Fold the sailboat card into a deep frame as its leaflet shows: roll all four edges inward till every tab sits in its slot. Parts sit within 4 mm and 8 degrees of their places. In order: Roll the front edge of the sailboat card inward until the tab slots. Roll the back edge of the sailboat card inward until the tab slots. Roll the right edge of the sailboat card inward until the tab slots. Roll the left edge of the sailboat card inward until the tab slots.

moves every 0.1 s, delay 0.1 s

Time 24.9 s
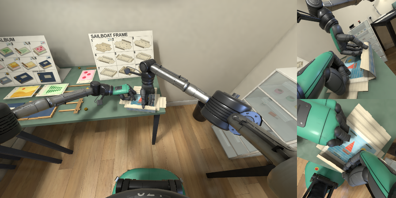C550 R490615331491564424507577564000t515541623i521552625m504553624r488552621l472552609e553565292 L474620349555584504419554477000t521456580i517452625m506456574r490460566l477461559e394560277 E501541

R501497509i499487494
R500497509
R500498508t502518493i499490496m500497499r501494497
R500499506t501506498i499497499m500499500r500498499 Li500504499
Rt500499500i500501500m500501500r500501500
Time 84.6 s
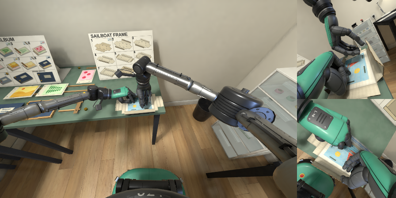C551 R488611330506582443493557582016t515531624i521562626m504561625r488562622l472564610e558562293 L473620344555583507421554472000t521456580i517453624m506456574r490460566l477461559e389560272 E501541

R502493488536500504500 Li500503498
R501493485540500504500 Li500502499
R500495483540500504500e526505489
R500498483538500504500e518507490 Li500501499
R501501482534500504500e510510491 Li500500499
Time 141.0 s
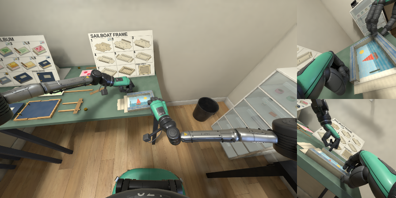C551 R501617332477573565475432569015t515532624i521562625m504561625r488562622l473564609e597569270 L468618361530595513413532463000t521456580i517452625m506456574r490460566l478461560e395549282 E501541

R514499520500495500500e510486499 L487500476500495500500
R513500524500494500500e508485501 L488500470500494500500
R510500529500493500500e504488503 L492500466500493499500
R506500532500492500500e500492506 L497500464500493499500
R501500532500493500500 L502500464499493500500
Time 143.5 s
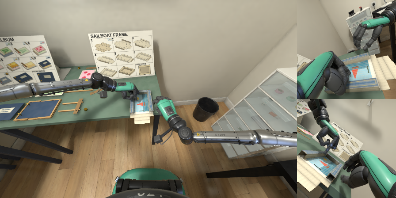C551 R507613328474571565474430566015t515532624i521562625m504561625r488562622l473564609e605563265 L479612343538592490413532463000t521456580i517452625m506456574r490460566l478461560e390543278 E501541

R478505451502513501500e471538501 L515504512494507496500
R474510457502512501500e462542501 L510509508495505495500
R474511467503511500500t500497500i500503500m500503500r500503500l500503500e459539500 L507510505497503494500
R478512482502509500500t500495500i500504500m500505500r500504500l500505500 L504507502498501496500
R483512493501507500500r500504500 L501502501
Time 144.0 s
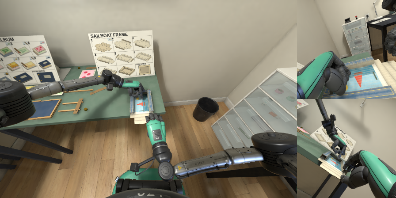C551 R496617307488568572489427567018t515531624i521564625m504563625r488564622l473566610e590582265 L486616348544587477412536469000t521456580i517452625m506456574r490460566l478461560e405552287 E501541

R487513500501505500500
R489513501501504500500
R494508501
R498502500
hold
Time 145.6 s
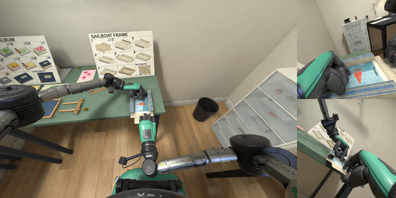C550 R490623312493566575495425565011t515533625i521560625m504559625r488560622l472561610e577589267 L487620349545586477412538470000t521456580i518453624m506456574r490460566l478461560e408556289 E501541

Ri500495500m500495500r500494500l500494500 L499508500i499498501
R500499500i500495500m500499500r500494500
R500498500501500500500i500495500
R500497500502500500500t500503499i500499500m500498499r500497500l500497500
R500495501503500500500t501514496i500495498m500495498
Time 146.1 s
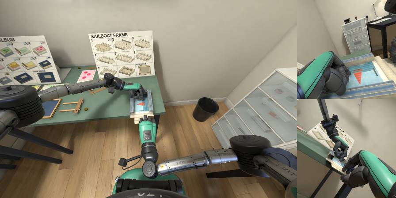C550 R490622311493565576495424565007t515532625i521554626m504555626r487551622l472553610e577589266 L487620349545586477412538470000t521456580i517452624m506456574r490460566l478461560e408556289 E501541

R500494501504500500500t503525491i499490495m501492497
R500495501t504530487i499487493m501492496r501495498
Rt503526488r501493497
Rt503526488i499487494m500492496r501492496l500499500
hold
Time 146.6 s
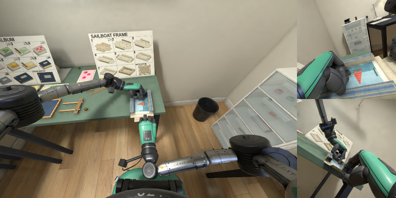C550 R490620311494561579494421561000t515539623i520551624m504551624r487551623l472551610e577589266 L487620349545586477412538470000t521456580i517453624m506456574r490460566l478461560e408556289 E501541

R500500501498501501500 L499509500
R501498502492501500500m501493497
R501496504485500499500
R500495506480500499500e506492506
R500495507477500498500
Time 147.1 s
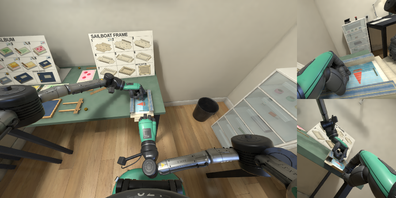C550 R490620312494570571494428569000t515539623i517550624m504551625r486550622l472550610e578588267 L487620349545586477412538470000t521456580i517452624m506456574r490460566l478461560e408556289 E501541

R500495508475500498500
R500496509472500498500
R500497510468500497500e496491513
R500498512465500496500e490490516
R500498513463500496500e485491517
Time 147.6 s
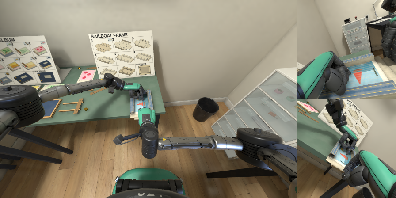C550 R490618314497595530492470595000t515539623i517550624m504551624r487550622l472550610e579584272 L487620349545586477412538470000t521456580i517452624m506456574r490460566l478461560e408556289 E501541

R500499513462501496500e481492517
R500502513463501496500e476493517
R500503512464500497500e473493516
R500504511465500497500
R500505510467501497500t502526487e471487516
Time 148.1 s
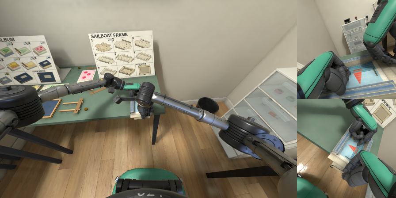C550 R490618317503593463492537592000t515538623i517550624m504551624r487550622l472550610e568580280 L487620349545586477412538470000t521456580i517452625m506456574r490460566l478461560e408556289 E501541

R500505508474501497500e478483516 Li500499500
R500504507482500498500e485483514
R501502506491500499500e492487509
R501499507e498490506 Li499497501
R500498507e500491505 Li498496501
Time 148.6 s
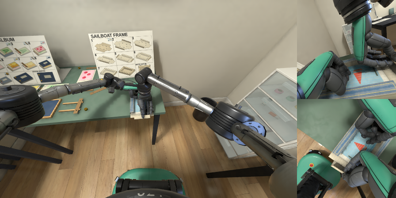C550 R489619318506569428493572569000t515539623i517550624m504550624r487550622l472550610e558573287 L487620349545586477413538470000t521456580i517452624m506456574r490460566l478461560e408556289 E501541

R500497508e499492506
R500497508e499491505 Li499497501
R501497507501501499500t501520492i503489495m500495497r502495498e500492505 Li500501499
R501496506503501499500t500507498i501497499m500498499r501498499e502494503 Li499497501
R500495505505500500500t500499500i499500500m500501500r500500499l500501500 Li499498500
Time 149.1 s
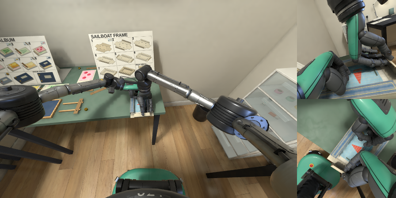C550 R489617321506570428493572569000t514539623i518550624m504551625r487550622l472550610e558568290 L487620349545586477413538470000t521456580i517451625m506456574r490460566l478461560e408556289 E501541

R500494503509500501500t500499500i497501500r499501500l500502500 Li500504499
R499494502512500501500t500499499i499501499m500502499r500502500l500503500 Li501506498
R500495501515500501500t500499500i499502500m500502500r500503500l500503500 Li501507498
R500495499517501501500t500495499i499507500m500508500r500507500l500507500 Li500504498
R501494495522501502500t500491500i501512501m500512501r500512500l500514500 Li501505498
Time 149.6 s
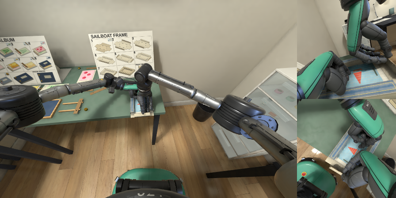C550 R489614323505582443493557582002t514535623i517552624m504553624r487553622l472553610e563568289 L487620349545586477413538470000t521456580i517452624m506456574r490460566l478461560e408556289 E501541

R501494491527500502500t500493501i501511501r501509499l500513500 Li501506497
R501494485532500503500i503507501r501508500 Li501505498
R501495481536500503500i503503501m500502500l501504500e524503490
R501496479537500504500t501500500m500501500 L498506498i502510496
R501498480536500504500r500501500 L498502498i501507497
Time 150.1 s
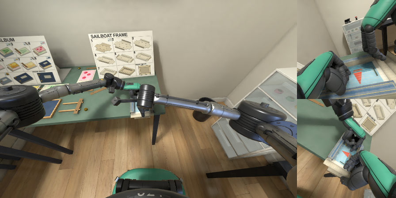C550 R490612319501600494492506599022t514527624i519565625m504565625r488566622l472567610e576569284 L487620349545586477413538470000t521456580i517452624m506456574r490460566l478461560e408556289 E501541

R501502480533500503500 L499498498i501508496
R502506479531501502500e497512493 L499495498i501509496
R502509479530501502500e493512495 L500495497499500500500i500502500
R501511480528500503500 L500497495i499494503
R501513484524500502500e491519489 L501499490498500500500i499492503
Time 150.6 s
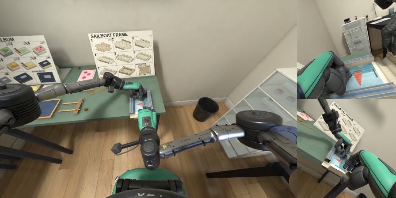C551 R490612310496585553493447584023t515528624i521565625m504566625r488567622l473568610e578575279 L487619348544586476412537470000t521456580i519461621m506456574r490460566l478461560e407554288 E501541

R501514489519501501500e493521485 L502500486497500499500i500498501
R501515494514501501500e495518485 L501500482496500499500i500498501
R500515497510500501500e497514488 L501500480496500499500
R500515499506500500500e499513487 L501500487497500500500i499498501
R500516499504500500500e501513485
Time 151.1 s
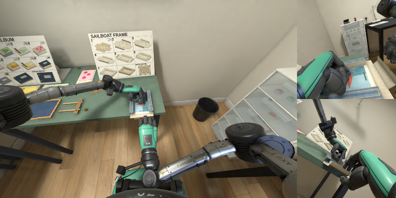C551 R490618305493563577495422563023t515528624i521565625m504566625r488567622l473568610e574584273 L487618340545585472413536468000t521456580i518453624m506456574r490460566l478461560e402553285 E501541

R501510500e501508490
hold
hold
hold
R500500502 L499503500500499500500
R500500504501499500500 L499507500500498500500
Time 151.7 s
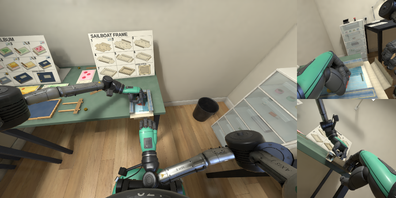C551 R491622305493560580495420560023t515528624i521565625m504566625r488567622l473568610e575588269 L487618339545584471412535467000t521456580i517453624m506456574r490460566l478461560e401553285 E501541

R500501506 L499510500
R500501507501499500500 L500511500
R500500510503499500500 L499514499
R499500514505500501500 L499516499
R498501517505500501500 L499517499
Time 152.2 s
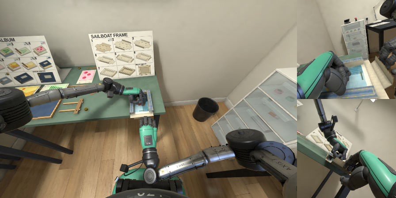C550 R490622309492558581494418557023t515528624i521565625m504566625r488567622l473568610e575587270 L487620340547584472413537466000t521456580i518454624m506456574r490460566l478461560e402555286 E501541

R498501519505500500500 L499518498i499497501
R499501519505500500500i501502500 L499518497
R499502517503500500500 L500518496
R499502515502500501500e496497505 Li499496501
R499501514502500501500
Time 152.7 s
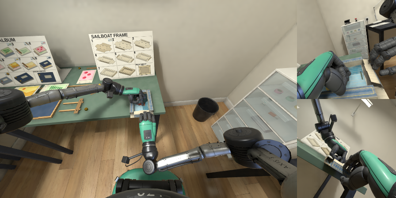C550 R490622317491550586495413549022t515528624i521564625m504564625r488567622l473568610e573587272 L487620340547584472414537466000t521456580i517454624m506456574r490460566l478461560e402555286 E501541

R499501511502500500500m500503501 L500518496
R499500508t500502500i500498500m500503501r500497500l500497500
R500500505t500504500i500496500r500494500l500495500 Li499495502
R501499503i500501500m500500501
R501498502t500504499i499499499m500499500
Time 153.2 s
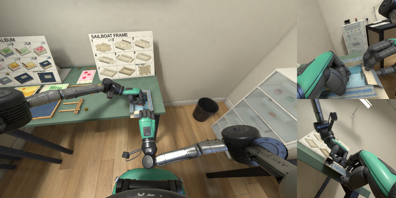C550 R489622321491547588495412547022t515529624i521565625m504566625r488564622l473566610e572586273 L487620340547584472414537466000t521456580i517453624m506456574r490460566l478461560e402555285 E501541

R500497502t501516495i499493498m500496499r500497499 Li499495501
R500495502t503527490i499486496m500493497r500496498
R500493502499500500500t503531488i500487496m500493497 Li499494502
R500491503498500500500t503532487i500489496m500494498r500497499l500498500
R500490503497500500500m500497499 Li498494502
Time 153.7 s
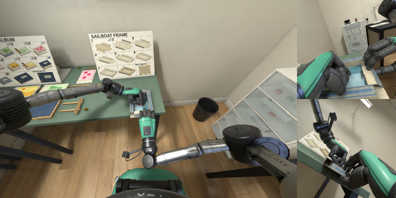C550 R489620321491548587495412547015t515529624i521559624m504560623r487559621l473563610e573585273 L487620339547584472414537466000t521456580i518453624m506456574r490460566l478461560e402555285 E501541

R499490504497500500500t504532487i499493498
R499490504497500501500t504529488r500499500 Li499497500
R499489504496500501500t504526490i500496499
R499490505495500500500t504524492i500498499m500501501
R499490506494500500500t504521493i500500499m500502501 Li499499500
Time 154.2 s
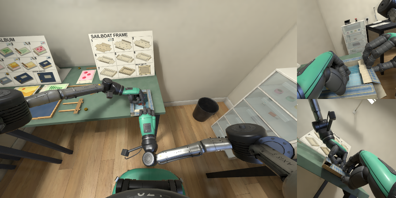C550 R489618322492554584495416554011t513529624i520554623m504557622r487557620l473561610e575584274 L487620339548584472414538466000t521456580i517450625m506456574r490460566l478461560e401555285 E501541

R499491506494500500500t502515496i500501500 Li499500501
Rt501506499i500501501m500500499
R499496503t500502499i500501501m500499499r500501500 Li499500500
R500500500m500497499e498499503
R500505497t501506499m500498500
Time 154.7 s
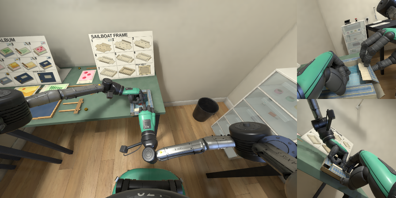C550 R489616323492560580494420560019t513523625i520555623m504558622r487557620l473561610e576583275 L487620340547584472414538466000t521456580i517450625m506456574r490460566l478461560e402556285 E501541

R501509493501500500500t502507499i501507502m500504503r500505501l500503500 Li499498501
R501511491t502510499i500505502r500500501l500498500
R501509494t502510498i500501501m500502501
Li499499500
Rt500498501i500502501r500504500l500504500
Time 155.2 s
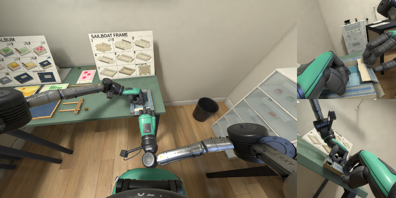C550 R489618320492558581495419558015t515533624i521560625m504566627r487559621l473561610e575584274 L487620339548584472414538466000t521456580i517451625m506456574r490460566l478461560e402555285 E501541

Rm500495499
Ri500503501m500499500
hold
R501501503 L500518496
R501501505
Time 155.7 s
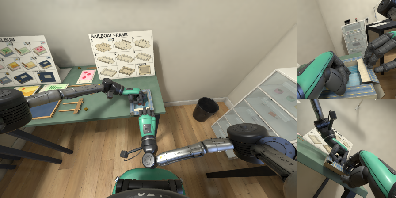C550 R489619319492559581495419558015t515532625i521562626m504562625r487563621l473564610e575584274 L487620339548584473414538466000t521456580i517451625m506456574r490460566l478461560e401555285 E501541

R502501506500499500500 L500519496
R502501507
R502499507m500501501
R501497507498500500500 Li499497501
R500496507497500500500m500501501
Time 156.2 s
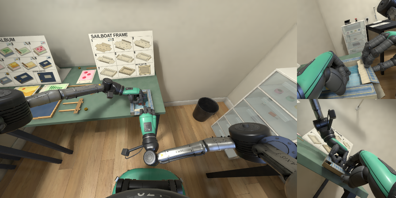C550 R490618322491559581494419558015t515532625i521562626m504561625r487563621l473564610e576583274 L487620340548584473414538466000t521456580i517452624m506456574r490460566l478461560e402556285 E501541

R499495508496500499500
R499495508495500499500t500502499 L500520495i499499500
R500496509494500499500t501505499 Li500500499
R500497510493500500500t501508498 L501520495i499500500
R500498510492500500500t501511498 Li500500499
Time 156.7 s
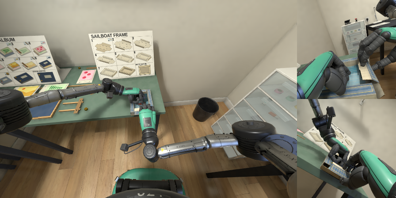C550 R490616324492566575493425566023t514524626i521562626m504562626r487563621l473564610e578581275 L487620340548584473414538466000t521456580i517451625m506456574r490460566l478461560e401556285 E501541

R500498511492500499500t502513497m500500499e501493506 L500520494
R499498511493500499500t502515497e500493506 L501520493i500499500
R500499511494501499500t502518497e500495504
R500499511495500500500t502521496 Li499498500
R500498510497500500500t503523495 Li499498500
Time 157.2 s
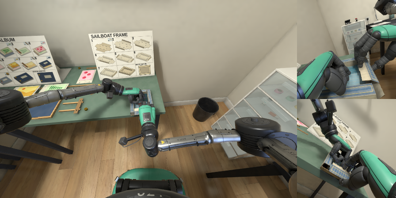C550 R489617325493576564492435576026t514521626i521562626m504562625r487563621l473564610e579579277 L487620340548584473414538465000t521456580i517451625m506456574r490460566l478461560e401556285 E501541

R500498509t503525495 Li499498500
Rt503527494 Li499498500
Rt503529493 Li499497500
R500498509t504530492i500499499
Rt504531491 Li499497500
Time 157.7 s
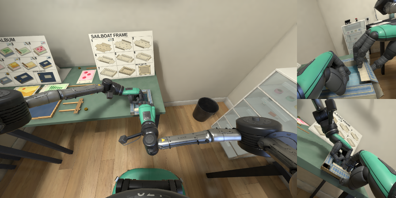C550 R489617326493578562491438578025t514523626i521562626m504562625r487563621l473564610e579578277 L487620340548584473414538465000t521456580i517451625m506456574r490460566l478461560e401556285 E501541

Rt504532491 Li499497500
Rt504532490 Li499497500
Rt505532489 Li499496500
hold
Rt505530489
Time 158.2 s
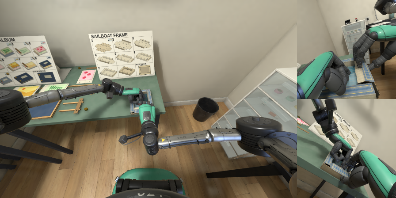C550 R489617326493578562491438578018t514529625i521562625m504562625r487563621l473564610e579578277 L487620340548584473414538465000t521456580i517450625m506456574r490460566l478461560e401556285 E501541

hold
Li499496501
Rt505529488i501500500
Li499495501
hold
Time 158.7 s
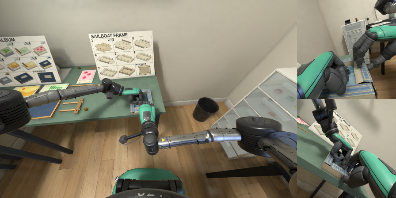C550 R490617326493578562491438578015t515532624i521562625m504562625r487563621l473564610e579578277 L487620340548584473414538465000t521456580i517449625m506456574r490460566l478461560e401555285 E501541

R499496509
Ri499500500
R499496510t504525490
R500497509t504522491m500499500 Li499498500
hold
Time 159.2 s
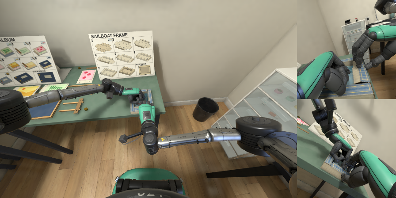C550 R489617326493578562491438578011t515536623i521562625m504563625r487563621l473564610e579578278 L487620340548584474414538465000t521455580i516447626m506456574r490460566l478461560e401556285 E501541

Rt504521492
Rt503520492 Lt500501501i499499500
Rt503519493
R500498506500501500500 Li500500499
R500498503497502500500t503518494 L501519495
R501499501497503500500t503517494 L501518496
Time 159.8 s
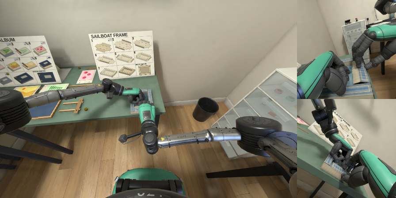C550 R489617326494579561492438578010t516537623i521562625m504563625r487563621l473564610e579578277 L487620340548584473414538465000t521456580i516448626m506456574r490460566l478461560e401556285 E501541

R501502501498503500500t502513495 L501517497i500500499
R501503501t501509496 L500516498
R501504502t501506498m500495499 L500515499
R501504502501500500500t500503499m500494498 L499515499
Rt500500501m500493497 L499515499i499499500
